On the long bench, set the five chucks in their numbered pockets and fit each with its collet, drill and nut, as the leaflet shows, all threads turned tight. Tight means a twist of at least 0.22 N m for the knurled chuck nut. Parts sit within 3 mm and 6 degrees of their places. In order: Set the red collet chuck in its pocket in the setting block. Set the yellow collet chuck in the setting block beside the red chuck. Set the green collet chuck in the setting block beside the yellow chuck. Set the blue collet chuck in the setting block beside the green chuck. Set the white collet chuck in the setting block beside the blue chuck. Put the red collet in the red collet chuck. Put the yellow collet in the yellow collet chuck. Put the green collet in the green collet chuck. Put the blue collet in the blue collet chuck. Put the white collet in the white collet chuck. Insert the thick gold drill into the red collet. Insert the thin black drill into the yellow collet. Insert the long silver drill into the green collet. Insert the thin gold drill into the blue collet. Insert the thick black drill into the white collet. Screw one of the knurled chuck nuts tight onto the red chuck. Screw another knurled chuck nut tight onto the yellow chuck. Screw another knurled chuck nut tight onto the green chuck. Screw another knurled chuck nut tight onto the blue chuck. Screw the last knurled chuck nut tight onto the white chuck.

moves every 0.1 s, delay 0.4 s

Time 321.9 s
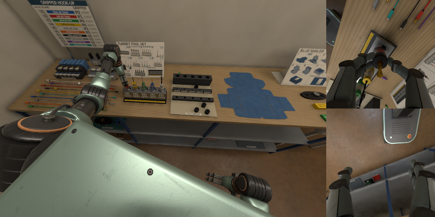C557 R575673245500600501409500542126t500425646i512574647m488574647e551618169 L426644404500600500463500593025t500522645i512480646m488478646e424593325 E524557

L501499499501501500500
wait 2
L501499499500500500500t500481493i500515495m500516495
Lt500493498i500505499m500505499
Lt500501500i500499500m500499500
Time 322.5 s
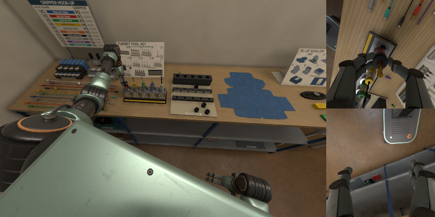C557 R575673245500600501409500542126t500425646i512574647m488574647e551618169 L426644404500600500469500595025t500522645i512480646m488478646e424593325 E524557

L501499499500496500500t500502500i500498500m500498500
L501499499500477500500t500503500i500497500m500497500
L501499498500456500500t500504500i500496500m500496500
L501499498500445500500m500497500
L500498498500442500500i500497500m500499500
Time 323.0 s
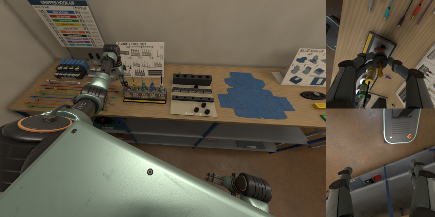C557 R575673245500600501409500542126t500425646i512574647m488574647e551618169 L426643404500600500468500595029t500524645i512479647m488476647e424593325 E524557

L500498498500443500500
L500498498500442500500
L501498499500442500500i500499500
L501498499500442500500
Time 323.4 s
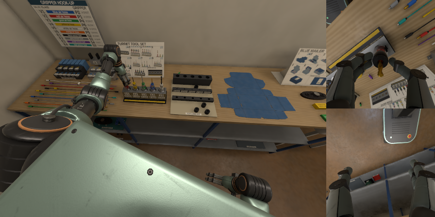C557 R575673245500600501409500542126t500425646i512574647m488574647e551618169 L426644404500600500419500559037t500528646i512475647m488473647e424594324 E524557

L501498499500442500500
L500499498500442500500
L500498499500442500500
L500498499500446500500
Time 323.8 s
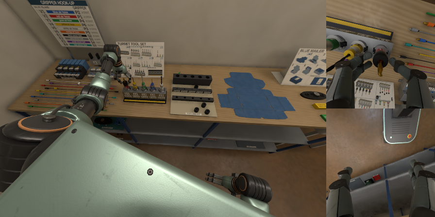C557 R575673245500600501409500542126t500425646i512574647m488574647e551618169 L427643404500600500402500480038t500528645i512473647m488473647e424594324 E524557

L501498499500465500500
L501499498500486500500
hold
hold
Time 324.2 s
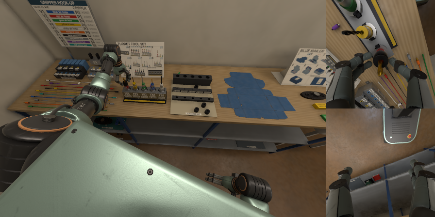C557 R575673245500600501409500542126t500425646i512574647m488574647e551618169 L427643404500600500449500414038t500528645i512473647m488473647e424594324 E524557

Lt500496500i500505500m500505500
Lt500495500
Lt500495500i500506500m500505500
Lt500501500i500506500m500505500
Li500506500m500502500
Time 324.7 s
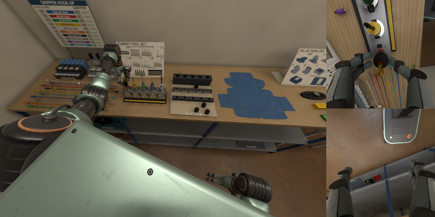C557 R575673245500600501409500542126t500425646i512574647m488574647e551618169 L427643404500600500468500405038t500528645i512473647m488473647e424594325 E524557

Lt500494498i500503499m500504499
Lt500482494i500509496m500510496
Lt500473490i500516494m500517494
Lt500473489i500518493m500519493
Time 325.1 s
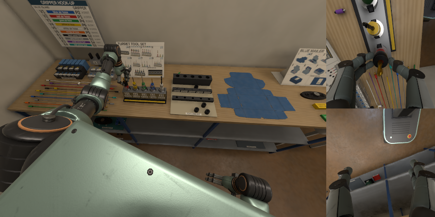C557 R575673245500600501409500542126t500425646i512574647m488574647e551618169 L427643404500600500468500405030t500526646i512478647m488478647e424594325 E524557

Li500519493
hold
hold
L500499499500507500500
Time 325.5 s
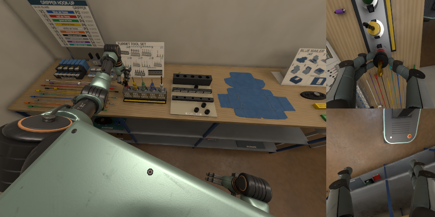C557 R575673245500600501409500542126t500425646i512574647m488574647e551618169 L427643404500600500468500405027t500524645i512480646m488479646e424594325 E524557

L500499499500513500500
L500499499500515500500
L500500499500515500500
L500500499500510500500
hold
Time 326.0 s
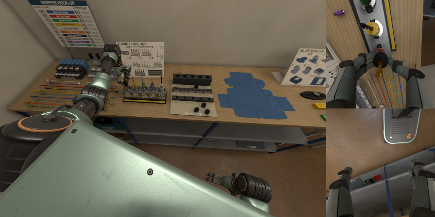C557 R575673245500600501409500542126t500425646i512574647m488574647e551618169 L427643404500600500462500407026t500523645i512480646m488479646e424594325 E524557

hold
hold
hold
hold
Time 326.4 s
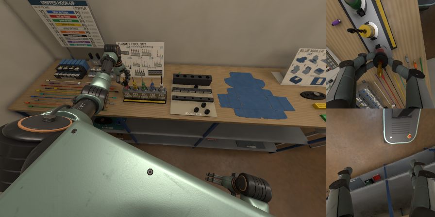C557 R575673246500600501409500542126t500425646i512574647m488574647e551618170 L427643404500600500448500415026t500523645i512480646m488479646e424594325 E524557

hold
L500500500500518500500
L500500499500533500500
L500500499501527500500
hold
L500499500500503500500
hold
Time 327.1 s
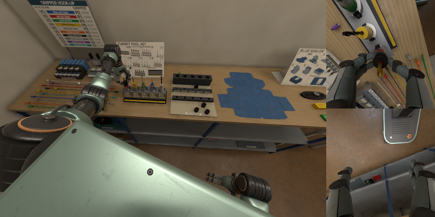C557 R575673246500600501409500542126t500425646i512574647m488574647e551618170 L427643404500600500436500424026t500523645i512481646m488479646e424594325 E524557

hold
hold
hold
L500500500500511500500
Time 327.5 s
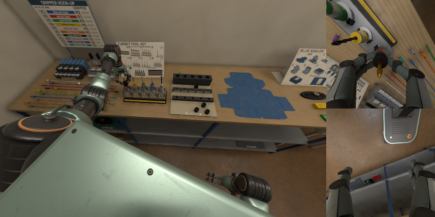C557 R575673246500600501409500542126t500425646i512574647m488574647e551618170 L427643404500600500424500435026t500523645i512481646m488479646e424594325 E524557

L500500500500519500500
L500499499500515500500
hold
hold
L501499498
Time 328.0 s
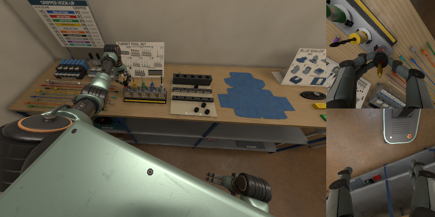C557 R575673246500600501409500542126t500425646i512574647m488574647e551618170 L427644404500600500419500442025t500523645i512481646m488481646e424594325 E524557

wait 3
L501499498500511500500
L501499498500519500500
L501499498500515500500
hold
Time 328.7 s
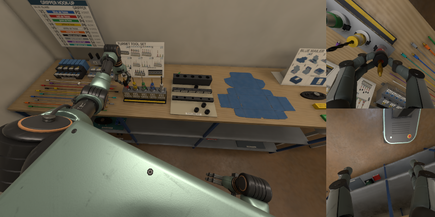C557 R575673245500600501409500542126t500425646i512574647m488574647e551618169 L426643404500600500414500449025t500523645i512480646m488481646e424594325 E524557

L501499498500503500500i500520492m500515494
hold
hold
hold
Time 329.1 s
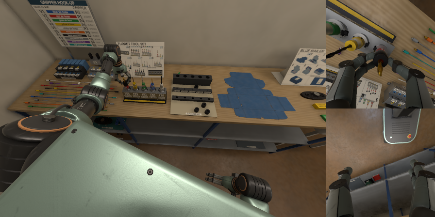C557 R575673245500600501409500542126t500425646i512574647m488574647e551618169 L427643404500600500407500463025t500523645i512480646m488482646e424594324 E524557

hold
L501499497500512500500
L501499497500521500500
L501499497500517500500
L501499497500508500500
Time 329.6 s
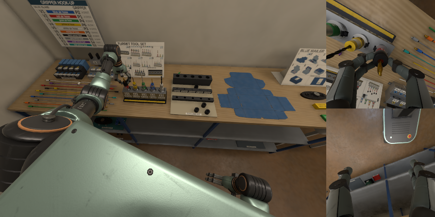C557 R575673245500600501409500542126t500425646i512574647m488574647e551618169 L426644404500600500407500464025t500523645i512479646m488482646e424593325 E524557

Li500522491m500514495
hold
hold
hold
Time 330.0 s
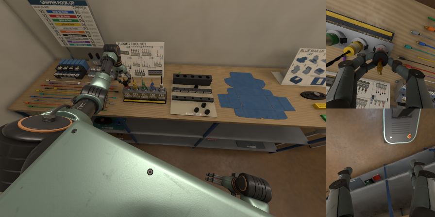C557 R575673245500600501409500542126t500425646i512574647m488574647e551618169 L427643404500600500402500482025t500523645i512478646m488483645e424594324 E524557

hold
Lt500487496i500512496m500507498
Lt500501500i500501500m500501500
Lt500501500i500499500m500499500
Lt500502500i500498500m500497500
Lt500503500i500496500m500496500
Lt500506500i500493500m500491500
Lt500507500m500489500
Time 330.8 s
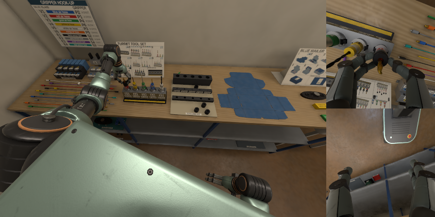C557 R575673245500600501409500542126t500425646i512574647m488574647e551618169 L427643404500600500401500484027t500525645i512477647m488483646e424594324 E524557

Lt500503500i500497500
Li500499500m500496501
Lm500500501
L500496499
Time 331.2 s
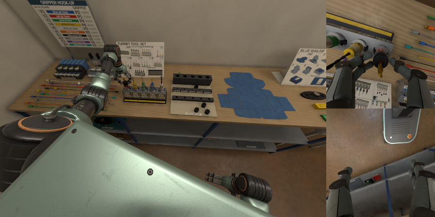C557 R575673245500600501409500542126t500425646i512574647m488574647e551618169 L427644403500600500401500484039t500529645i512472647m488475646e424594324 E524557

L500490499
L500481499
L500471499
L500467499
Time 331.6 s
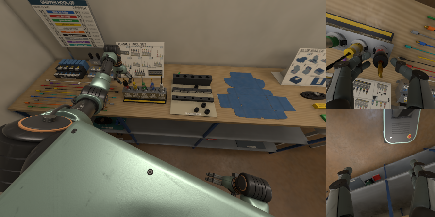C557 R575673245500600501409500542126t500425646i512574647m488574647e551618169 L427644403500600500401500484044t500531645i512470647m488469647e424594324 E524557

L501471498
L501478498
L500486499
L500492499500489500500
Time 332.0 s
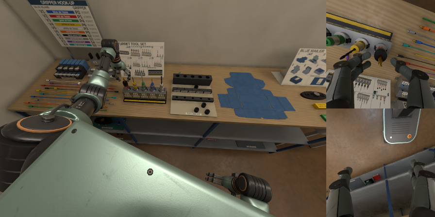C557 R575673245500600501409500542126t500425646i512574647m488574647e551618169 L426635404500600500401500484044t500531645i512470647m488470647e423592325 E524557

L500497499500470500500
L500499498500455500500
L500499498500451500500
L501499498500449500500
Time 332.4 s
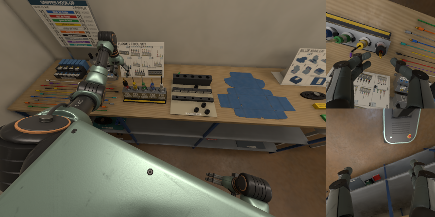C557 R575673245500600501409500542126t500425646i512574647m488574647e551618169 L426627404500600500402500483044t500531645i512470647m488470647e422589327 E524557

L501499499500449500500
L502498499501459501500
L505497498503479502500
L512496497506491504500
